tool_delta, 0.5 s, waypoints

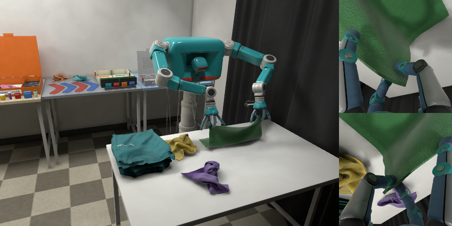R 283 663 1379, 12 95 -29, 35 -32 -88, 0, tips 0 -7 120, 85 0 118, 0 5 119, -77 0 121. L 625 665 1510, 11 95 -29, -33 32 89, 0, tips 0 8 120, 75 0 122, 0 -4 119, -75 0 122. Base. Camera 1615, 1 39 92, 100 -3 0

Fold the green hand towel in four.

R502466516494499501500t500516488i500500500m500476480r500500500 L499528518505501501500t500483488i501500500m500524480r500500500
